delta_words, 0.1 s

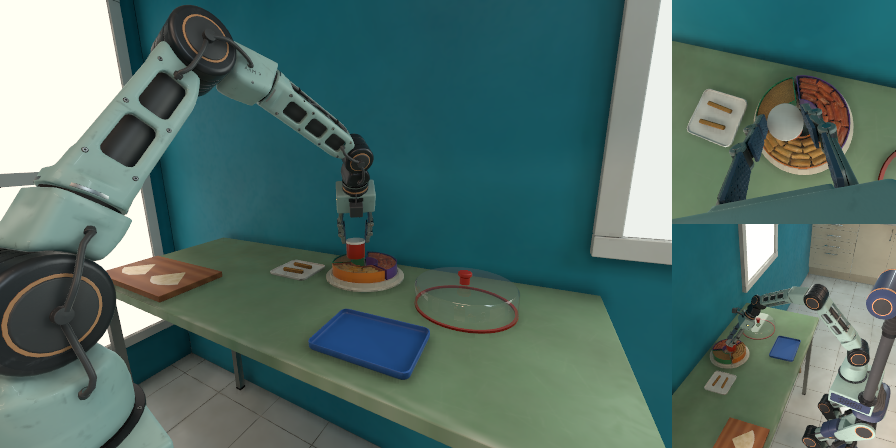R 45 226 856, 1 81 58, 100 0 -2, 54. Base. Camera 359, -1 22 98, 100 5 0

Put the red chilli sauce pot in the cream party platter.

R right 22 down 4 away 12 tipaway 1 cw 2 close 3 B500500500
